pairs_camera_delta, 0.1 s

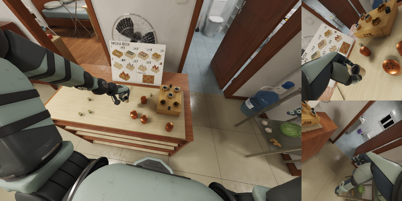R 506 85 340, 1 58 82, 23 -80 56, 81, tips 13 -10 103, 18 89 104, 3 90 105, -11 90 102. L -151 -17 608, 0 57 82, -56 68 -48, 19, tips 12 -17 105, 12 -60 105, 6 -36 58, -9 -34 51. Base. Head 11 54. Camera 614, 0 -58 -81

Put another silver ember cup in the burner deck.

R: position x=+1 y=+0 z=+0 rotation rx=+0.0 ry=-0.1 rz=+0.1 | L: position x=+57 y=-2 z=-8 rotation rx=+0.0 ry=+0.1 rz=+0.0 grip=-15 thumb thumb_x=+0 thumb_y=-6 thumb_z=-1 index index_x=+1 index_y=+5 index_z=-1 middle middle_x=+0 middle_y=+0 middle_z=+0 ring ring_x=+0 ring_y=+0 ring_z=+0 | base forward=+0 left=+0 turn_left=+0.0
